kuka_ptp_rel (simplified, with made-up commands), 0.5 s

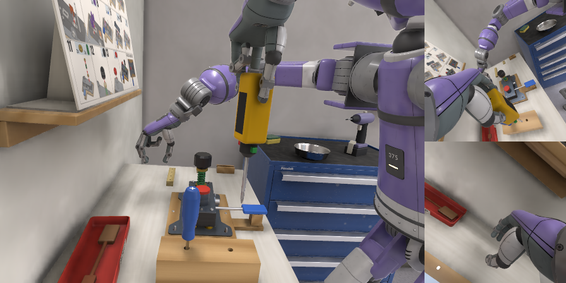R joints 112 53 -103 97 55 -51 59, 593 -237 142, 1 0 -100, 100 1 1, 39, tips 15 20 124, 24 74 125, 6 74 125, -10 40 66. L joints 114 49 -62 109 111 -83 -17, 426 97 377, 0 2 -100, -16 99 2, 35, tips 16 -20 124, 25 -71 126, 6 -70 125, -10 -43 56. Torso joints 454. Base. Camera 552 501 403, -16 -95 -26, -99 14 9

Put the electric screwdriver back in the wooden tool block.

R: PTP_REL {A1 5.05, A2 20.28, A3 1.39, A4 11.86, A5 9.47, A6 0.27, A7 -17.64}
R: GRIP(39.6)
L: PTP_REL {A1 -9.61, A2 -3.43, A3 -2.08, A4 -0.91, A5 -2.08, A6 2.01, A7 -16.46}
L: GRIP(20.2)
